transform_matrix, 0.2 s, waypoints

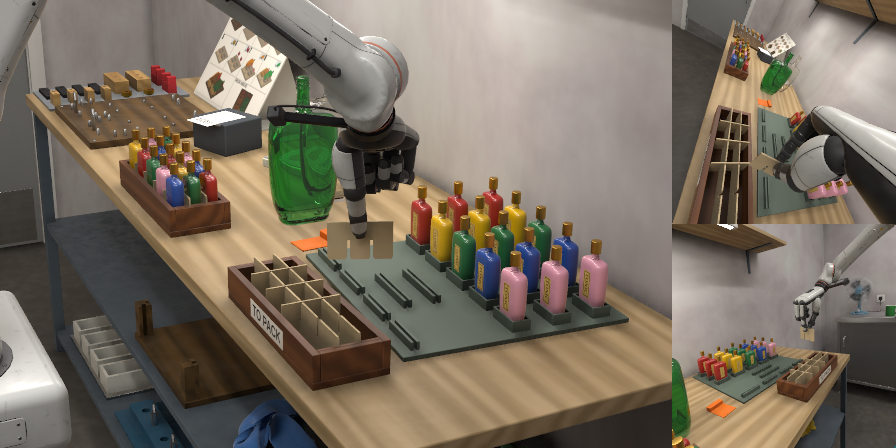R 656 125 199, 8 9 -99, 53 84 11, 0, tips 21 55 176, 24 74 178, 9 64 89, -14 60 80, -31 60 73. Base. Camera -34 -1171 742, 42 84 -35, 89 -45 0
matrix: -0.845 0.529 0.076 0.656 0.534 0.841 0.088 0.125 -0.018 0.115 -0.993 0.199; gripper: 0.000; thumb: 0.021 0.055 0.176; index: 0.024 0.074 0.178; middle: 0.009 0.064 0.089; ring: -0.014 0.060 0.080; little: -0.031 0.060 0.073
base: 0.000 0.000 0.000

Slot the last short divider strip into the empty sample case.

matrix: -0.925 0.377 0.042 0.631 0.379 0.920 0.095 0.120 -0.003 0.103 -0.995 0.181; thumb: 0.023 0.066 0.173; index: 0.026 0.063 0.174; ring: -0.014 0.061 0.079; little: -0.031 0.060 0.072
